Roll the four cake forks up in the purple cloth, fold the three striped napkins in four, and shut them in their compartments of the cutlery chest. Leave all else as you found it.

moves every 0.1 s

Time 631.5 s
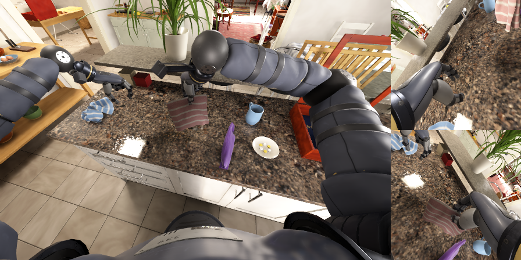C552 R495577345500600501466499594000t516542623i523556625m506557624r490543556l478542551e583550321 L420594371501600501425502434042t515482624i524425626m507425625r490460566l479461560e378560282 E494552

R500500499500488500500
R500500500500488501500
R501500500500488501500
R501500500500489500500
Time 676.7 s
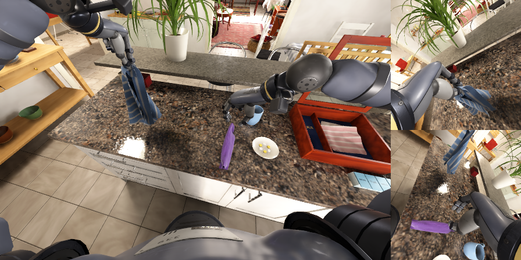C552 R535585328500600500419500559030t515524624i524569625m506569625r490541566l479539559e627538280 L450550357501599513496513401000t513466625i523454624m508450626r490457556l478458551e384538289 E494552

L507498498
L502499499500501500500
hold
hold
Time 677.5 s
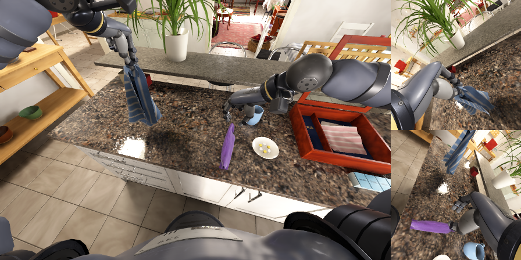C552 R535585328500600500419500559030t515524624i524569625m506569625r490541566l479539559e628538280 L452550357501599513495513401000t513466625i523454624m508450626r490457556l478458551e385538289 E494552

hold
hold
hold
hold
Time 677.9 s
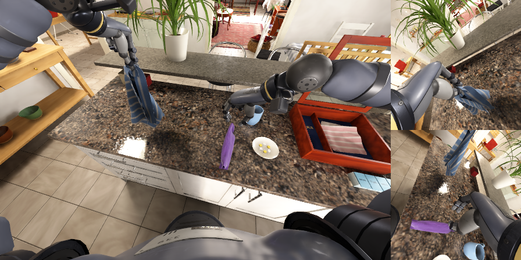C552 R535585328500600500419500559030t515524624i524569625m506569625r490541566l479539559e628538280 L452550357501599513495513401000t513466625i523454624m508450626r490457556l478458551e385538289 E494552

hold
hold
hold
hold
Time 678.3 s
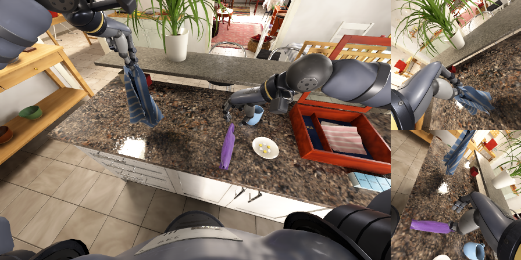C552 R535585328500600500419500559030t515524624i524569625m506569625r490541566l479539559e628538280 L452550357501599513495513401000t513466625i523454624m508450626r490457556l478458551e385538289 E494552

hold
hold
hold
hold
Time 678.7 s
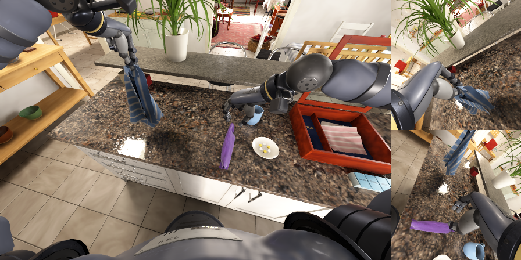C552 R535585328500600500419500559030t515524624i524569625m506569625r490541566l479539559e628538280 L452550357501599513495513401000t513466625i523454624m508450626r490457556l478458551e385538289 E494552

hold
hold
hold
hold
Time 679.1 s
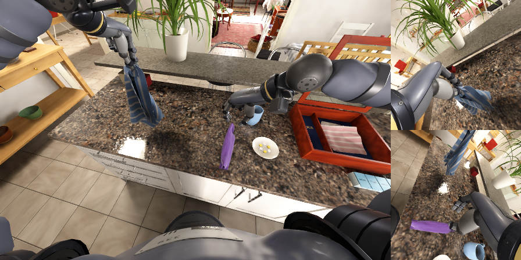C552 R535585328500600500419500559030t515524624i524569625m506569625r490541566l479539559e628538280 L452550357501599513495513401000t513466625i523454624m508450626r490457556l478458551e385538289 E494552

hold
hold
hold
hold
hold
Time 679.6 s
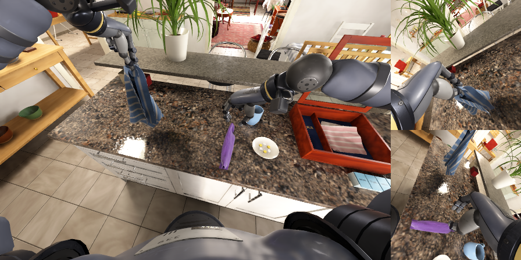C552 R535585328500600500419500559030t515524624i524569625m506569625r490541566l479539559e628538280 L452550357501599513495513401000t513466625i523454624m508450626r490457556l478458551e385538289 E494552

hold
hold
hold
hold
R497500501499502502500t500502500i500497500m500497500
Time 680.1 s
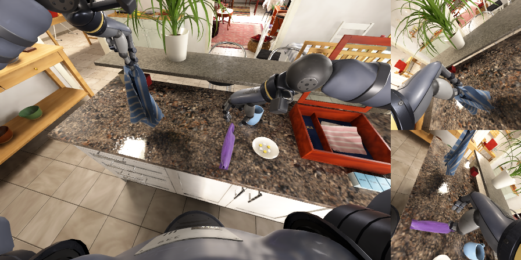C552 R535585328500600500419500559030t515524624i524569625m506569625r490541566l479539559e628538280 L452550357501599513495513401000t513466625i523454624m508450626r490457556l478458551e385538289 E494552

R493501502499505504500t500503500i500498500m500499500
R488503504499507506500t501508499i499496499m500496499r500500498l500500499
R485504504498509509500t500501500i500499500m500499500r500499500l501500500
R484504505498510510500t500506499i500496499m500496499r500500499l500500499
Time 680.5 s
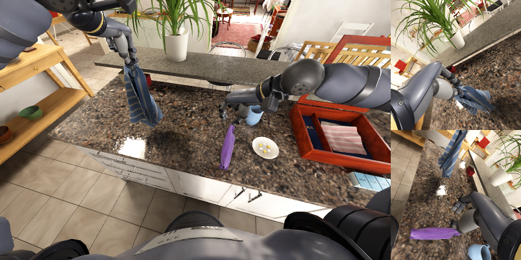C552 R530586330490600498426494567021t516529624i523565625m506566625r490540565l479539559e627538282 L452550357501599513495513401000t513466625i523454624m508450626r490457556l478458551e385538289 E494552

R484504505498510510500t499497501i500501501m500501501r500500501l500500501
R484503504498510509500t500504499i500498499m500498499l500501500
R484504504498510509500t500497501i500502501m500501501l500500501
R484504505498510510500i500501500
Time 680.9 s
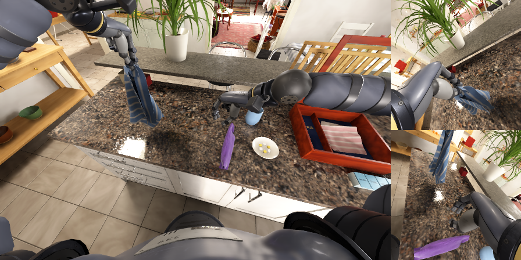C552 R522588332476597498438487577019t515530624i524564625m506565625r490540565l479539559e625539286 L452550357501599513495513401000t513466625i523454624m508450626r490457556l478458551e385538289 E494552

R484504505498510510500e495503509
R485504504498510510500e494503509
R485504504498510510500
R484504504498510509500
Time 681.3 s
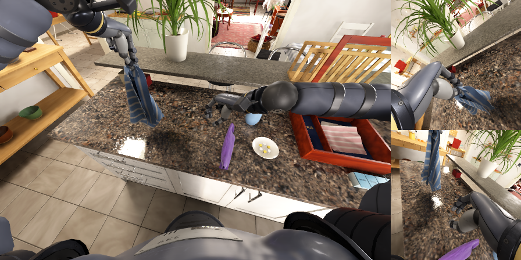C552 R515589334462592499452481586023t515528624i524566625m506566626r490540566l478539560e622541290 L452550357501599513495513401000t513466625i523454624m508450626r490457556l478458551e385538289 E494552

R484504505498510509500
R484505505498511510500
R484505504498511510500
R484504504498510510500
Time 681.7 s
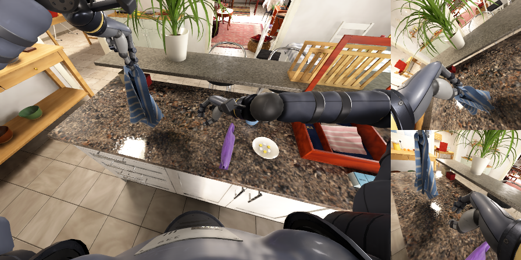C552 R507591336449586504469478593023t515528624i524566625m506566626r490540566l478539560e619547296 L452550357501599513495513401000t513466625i523454624m508450626r490457556l478458551e385538289 E494552

R484504504498510510500
R483505504498510509500
R482505504498510510500
R481507504497508511500
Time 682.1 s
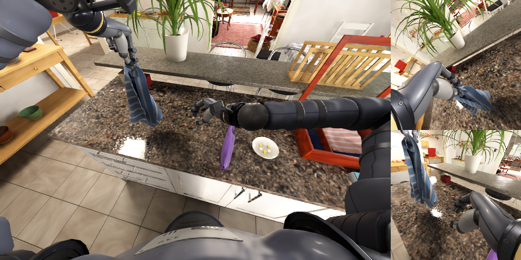C552 R499593338438578509486478597023t515528624i524566625m506566626r490540566l478539560e613555302 L452550357501599513495513401000t513466625i523454624m508450626r490457556l478458551e385538289 E494552

R480508503495506511500e485519512
R479509503495506512500e484518512
R478509504495506512500e483522511
R478510503495505512500
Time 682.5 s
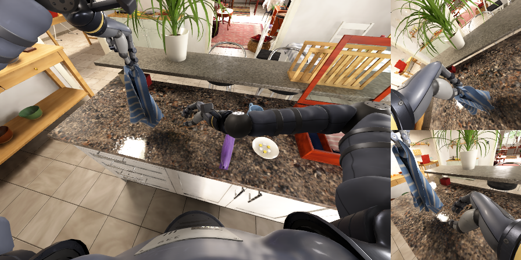C552 R490596340426567510499484599023t515528624i524566625m506566626r490540566l478539560e606564307 L452550357501599513495513401000t513466625i523454624m508450626r490457556l478458551e385538289 E494552

R478509504495505512500
R478509504495506512500
R478509503495506512500
R478509503495505512500e480526503
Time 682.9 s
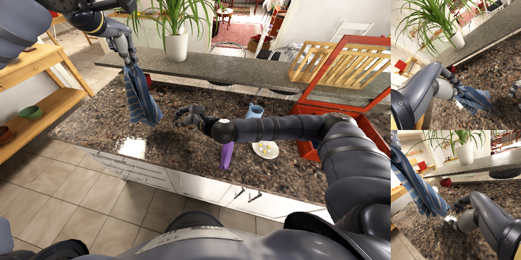C552 R480599341416553512509492599023t515528624i524566625m506566626r490540566l478539560e598576310 L452550357501599513495513401000t513466625i523454624m508450626r490457556l478458551e385538289 E494552

R479510503495505511500e480524502
R482508502496504509500e483520501
R487505501497503507500
R494502501
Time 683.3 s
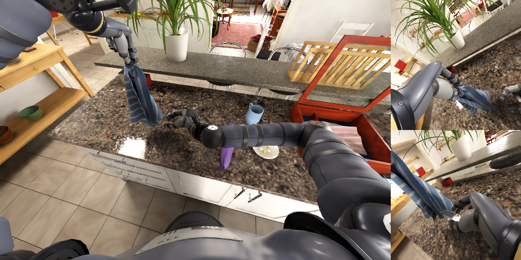C552 R472602343410542514515500599023t515528624i524566625m506566626r490540566l478539560e591585310 L452550357501599513495513401000t513466625i523454624m508450626r490457556l478458551e386538289 E494552

R499501500500501501500
hold
hold
R497499501
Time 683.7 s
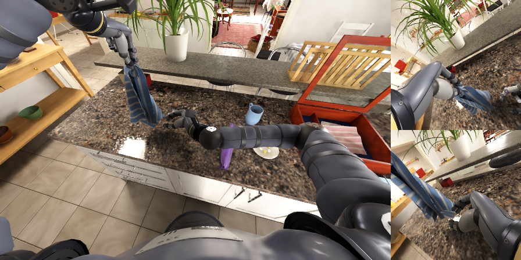C552 R471603343410541515516500599023t515528624i524566625m506566626r490540566l478539560e590586310 L452550357501599513495513401000t513466625i523454624m508450626r490457556l478458551e385538289 E494552

R493499501
R490500502
R488500502
R487500502
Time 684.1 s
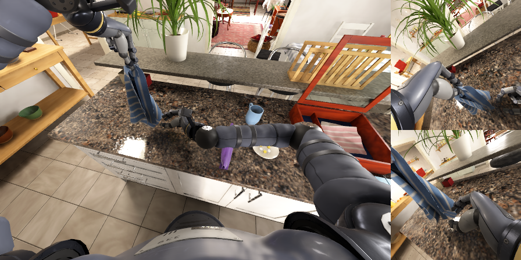C552 R467602344410541515516500599023t515528624i524566625m506566626r490540566l478539560e586587312 L452550357501599513495513401000t513466625i523454624m508450626r490457556l478458551e385538289 E494552

R486499502
R486499502e486499506
R487499502e486498506
R487500502e486500504
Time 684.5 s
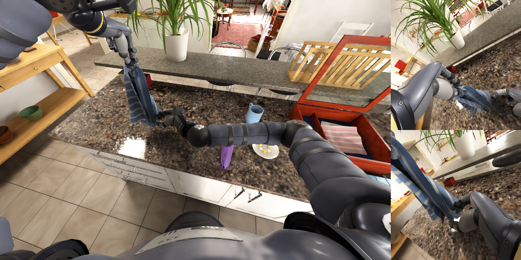C552 R461602345410541515516500599023t515528624i524566625m506566626r490540566l478539560e580587314 L452550357501599513495513401000t513466625i523454624m508450626r490457556l478458551e385538289 E494552

R487500502e487502503
R489500502e489501503
R493500501
hold
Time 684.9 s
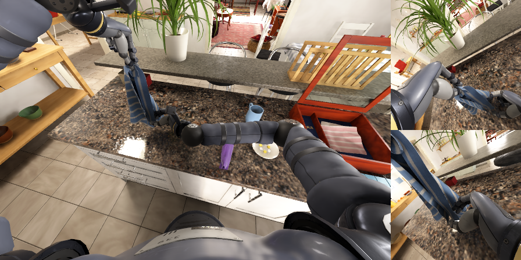C552 R457602346410541515516500599023t515528624i524566625m506566626r490540566l478539560e576587315 L452550357501599513495513401000t513466625i523454624m508450626r490457556l478458551e385538289 E494552

R499499500
hold
R500500500
Rt500505500i500496500m500495500
Rm500494500
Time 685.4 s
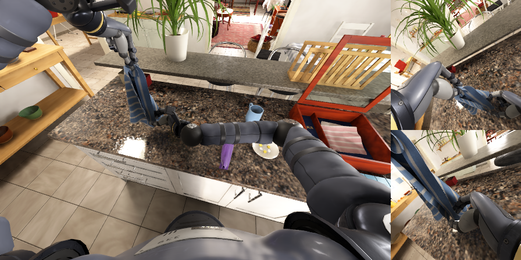C552 R456602346410541515516500599022t515528624i524565625m506565626r490540566l478539560e575587315 L452550357501599513495513401000t513466625i523454624m508450626r490457556l478458551e385538289 E494552

Rt500505500i500495500m500494500
Rt500505500i500495500m500494500
Rt500505500i500495500m500494500
Ri500495500m500494500
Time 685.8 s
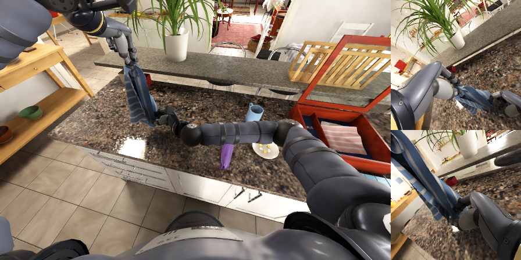C552 R456602346410541515516500599008t515535625i524559625m506557626r490540566l478539560e575587315 L452550357501599513495513401000t513466625i523454624m508450626r490457556l478458551e385538289 E494552

Rt500505500i500495500m500494500
Rt500505500i500495500m500495500
Rt500505500i500495500m500494500
Rt500505500i500494500m500494499
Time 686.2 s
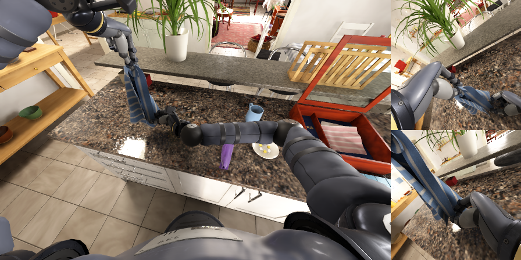C552 R457602346410541515516500599000t515538625i524554626m506552627r490540566l478539560e575587315 L452550357501599513495513401000t513466625i523454624m508450626r490457556l478458551e385538289 E494552

Rt500507499i500494499
Rt500505499m500496498
Rt500510497i498495498m499494497l501500499
Rt500515495i498494498m499491496r500500497l501500497
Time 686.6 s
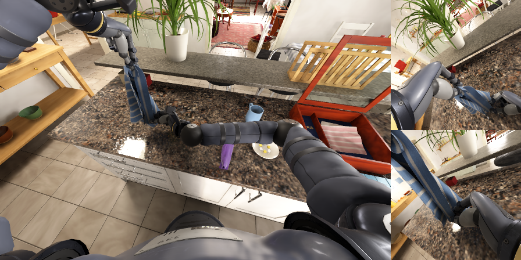C552 R457602346410541515516500599000t516538626i525551626m507551627r490540566l479539560e575587315 L452550357501599513495513401000t513466625i523454624m508450626r490457556l478458551e385538289 E494552

Rt500516495
Rm499492496
Ri498494498r499500497l501500497
hold
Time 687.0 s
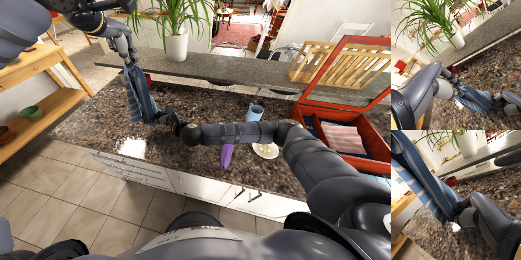C552 R457602346410541515516500599000t516538626i524551626m507549627r490540562l479539556e575587315 L452550357501599513495513401000t513466625i523454624m508450626r490457556l478458551e385538289 E494552

Rr500500497
Ri498494498r500501497l500500498
Rl500500498
Rr500501497l500501498
hold
Rr500501498l500501499
Rl500501499
Rr499501499
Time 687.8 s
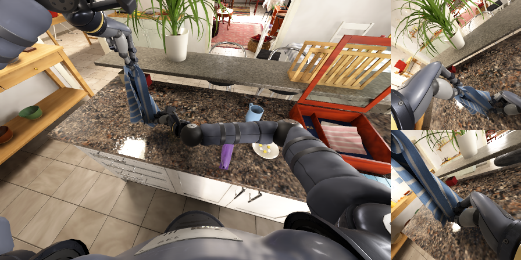C552 R457602346410541515516500599000t516538626i524551626m507549627r490542556l478541551e575587315 L452550357501599513495513401000t513466625i523454624m508450626r490457556l478458551e385538289 E494552

Rr499501499l500501499
hold
R503498499501500499500 L499500499500502500500
R505496497501500498500l500501500 L499501498500504501500
R508494495500501496500 L498502496501507501500
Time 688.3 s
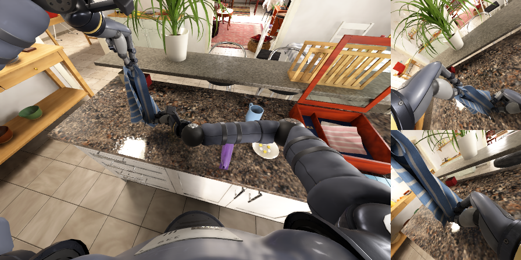C552 R458601345411543515516499599000t516538626i524551626m507549627r490543556l478542551e576587315 L452550356501599513490514401000t513466625i523454624m508450626r490457556l478458551e385538289 E494552

R510493494500501495500 L497502495501509501500
R511492494500500494500 L496502494501510500500
R511493494500500494500 L496502494501510500500
R511492494500501494500e505486504 L496502495502510501500
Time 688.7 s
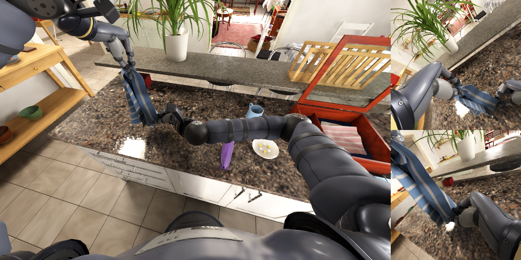C552 R463598342415550516517498598000t516538626i524551626m507549627r490543556l478542551e579582317 L450551354502599515476515404000t513466625i523454624m508450626r490457556l478458551e381541285 E494552

R511492494500501495500e505485504 L497502495502510501500
R511492494500500495500 L497502495501510501500
R511493494500500494500 L497502495501510501500
R511492494501501494500 L496502495501510501500
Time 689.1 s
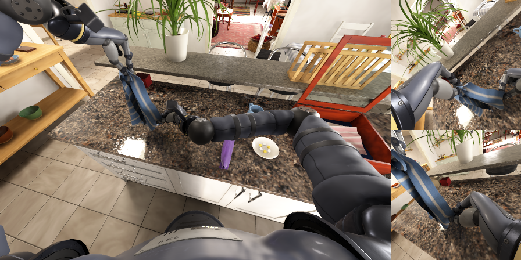C552 R468595340420557517518496598000t516538626i524551626m507549627r490543556l478542551e581576318 L449552352503598517461517409000t513466625i523454624m508450626r490457556l478458551e378543282 E494552

R511492494501501494500 L496503495501510501500
R511493494500500494500 L497502495501510500500
R511492494500500495500 L497502495501510501500
R511492494500500495500 L497502495502510501500
